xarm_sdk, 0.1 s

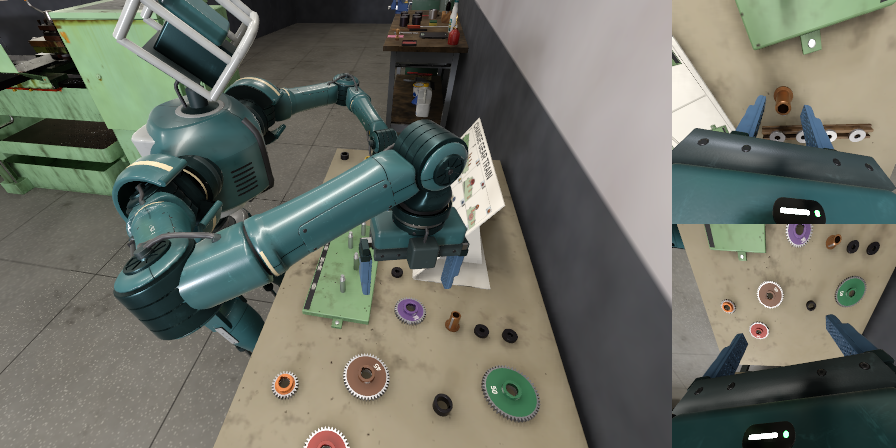R 491 -300 297, 0 -1 -100, 96 27 -1, 110. L 413 205 51, 0 0 -100, -88 48 0, 50. Base. Camera 464 -624 687, -17 73 -66, 98 20 -3
right.set_servo_cartesian([491.2, -299.9, 297.1, -179.6, 0.6, 105.9])
right.set_gripper_position(850)
left.set_servo_cartesian([413.1, 205.1, 51.2, -179.8, 0.0, -118.8])
left.set_gripper_position(384)
base.move(0.0, 0.0, 0.0)

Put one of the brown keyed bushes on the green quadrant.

right.set_servo_cartesian([491.3, -299.9, 297.0, -179.6, 0.6, 105.9])
left.set_servo_cartesian([414.0, 205.5, 38.2, -179.9, 0.3, -117.9])
